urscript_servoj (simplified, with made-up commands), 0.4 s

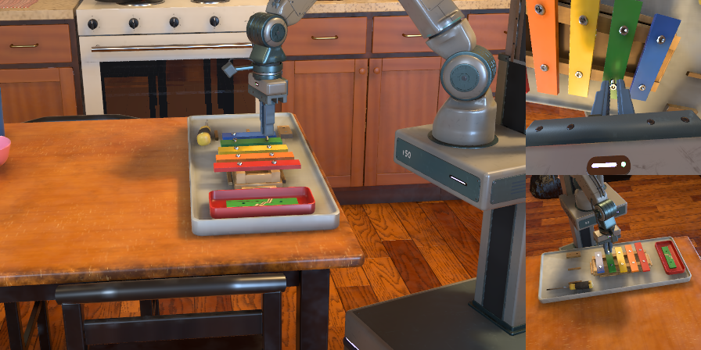R joints 47 33 46 107 -29 53 -166, 530 -102 93, 0 0 -100, -3 -100 0, 10. Torso joints 405. Camera 1243 1421 630, -39 -85 -36, -91 42 -1
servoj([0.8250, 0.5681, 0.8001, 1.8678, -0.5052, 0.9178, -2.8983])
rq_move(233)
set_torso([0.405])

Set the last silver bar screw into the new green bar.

servoj([0.8168, 0.5842, 0.7947, 1.8735, -0.5232, 0.9013, -2.8806])
rq_move(255)
